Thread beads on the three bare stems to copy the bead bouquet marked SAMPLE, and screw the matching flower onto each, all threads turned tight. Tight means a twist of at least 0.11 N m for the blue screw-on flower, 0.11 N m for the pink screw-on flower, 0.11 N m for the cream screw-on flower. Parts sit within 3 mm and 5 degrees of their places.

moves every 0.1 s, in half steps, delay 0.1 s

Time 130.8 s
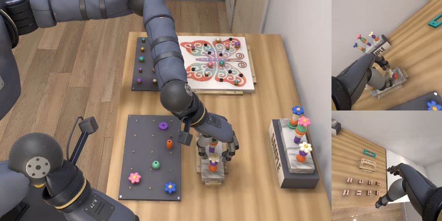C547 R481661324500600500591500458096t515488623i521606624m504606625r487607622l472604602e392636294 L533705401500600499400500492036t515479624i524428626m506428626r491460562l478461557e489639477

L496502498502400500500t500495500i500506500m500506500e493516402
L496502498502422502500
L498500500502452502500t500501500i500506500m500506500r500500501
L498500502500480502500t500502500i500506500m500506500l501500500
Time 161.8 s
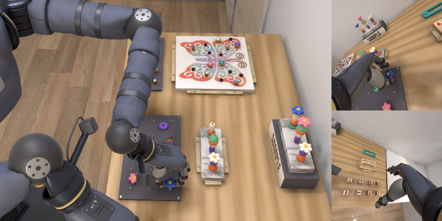C547 R481661324500600500591500458096t515488623i521606624m504606625r487607622l472604602e392636294 L505712387500600500404500471023t515474624i525436626m506435625r490460563l479461557e488646458

L534446550500468500500r500500497l500500498
L543452562500464500500
L547460570502464500500t502489498r500500497l500500498e502476538
L549468572502464502500e500464534
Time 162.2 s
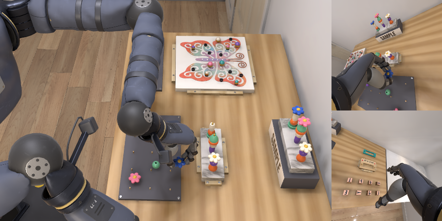C547 R481661324500600500591500458096t515488623i521606624m504606625r487607622l472604602e392636294 L512701397500600499413500450023t515474624i524436626m506435625r491460560l479460555e489641464

L549474572500464502500r499499497l500499498e498462534
L549476572500464500500e496460532
L552480574500464498500e496472532
L550484574500464500500r500499499l500499499e497486528
